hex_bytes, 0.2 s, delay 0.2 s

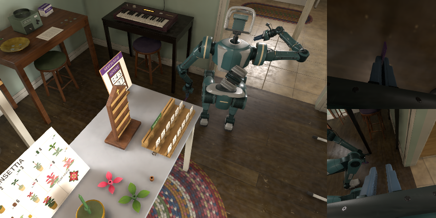R 827 1157 1953, -75 57 34, 40 -1 91, 20. L 254 1825 1902, -3 100 -1, 89 2 -45, 3. Base. Camera 1893, 0 73 68, 100 0 0

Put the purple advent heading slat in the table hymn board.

800800800800800800D1E7FF7FB715800800800F6F800800800
